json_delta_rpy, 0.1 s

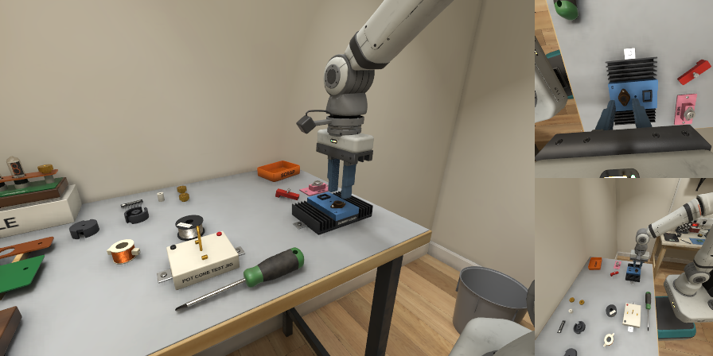R 424 -76 894, 0 0 -100, 98 -19 0, 30. Base. Camera 128 344 1107, 74 -57 -35, -62 -78 -3

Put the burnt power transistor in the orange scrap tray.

{"arm": {"position": {"x": 0.0, "y": 0.0, "z": -7.2}}}
